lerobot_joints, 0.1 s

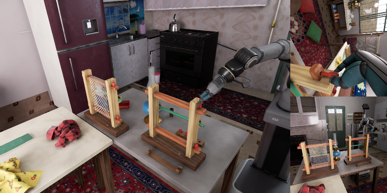R joints 17 39 -3 52 -17 43 -23, 641 -257 1147, 1 -57 -82, 100 0 1, 4, tips 13 27 105, 13 50 106, 6 38 53. Torso joints 570. Base. Camera 1281 45 1532, -64 -61 -47, -68 73 -4
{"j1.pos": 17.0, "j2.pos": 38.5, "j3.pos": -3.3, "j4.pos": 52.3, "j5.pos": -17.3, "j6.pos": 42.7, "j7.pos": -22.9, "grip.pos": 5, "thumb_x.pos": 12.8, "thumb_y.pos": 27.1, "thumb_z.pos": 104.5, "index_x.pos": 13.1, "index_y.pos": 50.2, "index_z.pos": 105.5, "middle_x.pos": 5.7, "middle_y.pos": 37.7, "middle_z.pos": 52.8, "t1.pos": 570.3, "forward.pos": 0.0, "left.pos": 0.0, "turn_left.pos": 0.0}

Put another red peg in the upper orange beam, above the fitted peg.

{"j1.pos": 16.8, "j2.pos": 38.4, "j3.pos": -3.6, "j4.pos": 53.7, "j5.pos": -17.5, "j6.pos": 41.6, "j7.pos": -22.4, "grip.pos": 0, "thumb_x.pos": 14.0, "thumb_y.pos": 40.2, "thumb_z.pos": 100.6, "index_x.pos": 15.2, "index_y.pos": 37.6, "index_z.pos": 101.3, "middle_x.pos": 5.7, "middle_y.pos": 37.2, "middle_z.pos": 53.4, "t1.pos": 570.3, "forward.pos": 0.0, "left.pos": 0.1, "turn_left.pos": 0.0}
